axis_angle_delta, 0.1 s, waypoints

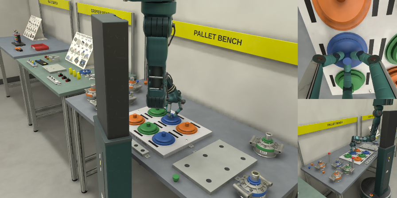R 300 258 37, 0 0 -100, -95 31 0, 19, tips 0 -18 152, 15 8 152, -16 9 152. Base. Camera -353 -978 764, 35 84 -41, 93 -37 2

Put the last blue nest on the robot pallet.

position: 0.0 0.0 -0.1; rotation: -0.60 0.00 -0.80 0.3; gripper: 2.1; thumb: 0.0 -0.2 0.0; index: 0.1 0.1 0.0; middle: -0.1 0.1 0.0
base: 0.0 0.0 0.0
